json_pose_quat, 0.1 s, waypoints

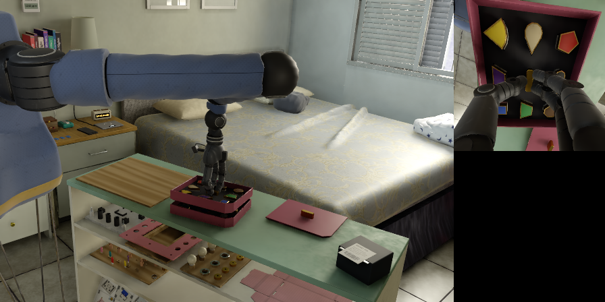R 665 -350 91, -1 0 -100, 99 13 -1, 7, tips 0 -15 176, 15 14 177, -15 13 178. Base. Camera -597 -1172 798, 80 49 -35, 53 -84 5
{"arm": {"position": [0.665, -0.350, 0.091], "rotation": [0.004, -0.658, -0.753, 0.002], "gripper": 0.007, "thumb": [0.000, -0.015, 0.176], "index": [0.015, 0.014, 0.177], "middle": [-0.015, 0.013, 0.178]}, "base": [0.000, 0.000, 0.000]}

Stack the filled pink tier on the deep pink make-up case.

{"arm": {"position": [0.665, -0.350, 0.085], "gripper": 0.000, "thumb": [0.000, 0.006, 0.164], "index": [0.015, -0.002, 0.170], "middle": [-0.015, -0.005, 0.169]}}
